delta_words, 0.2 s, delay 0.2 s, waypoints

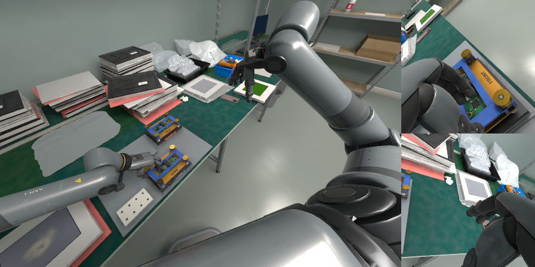R 147 262 441, 0 100 0, -29 0 96, 96, tips 17 -13 122, 29 106 123, 6 107 125, -18 107 121. L -216 555 259, 1 100 -1, -73 0 -69, 38, tips 16 -20 124, 26 -74 124, 6 -74 124, -13 -40 66. Base. Camera 675, 0 75 66, 100 0 0

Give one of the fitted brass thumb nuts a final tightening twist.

R right 0 L left 26 down 1 away 23 ccw 36 tipleft 1t500499500i500500500m500500500r500500499 B500500500
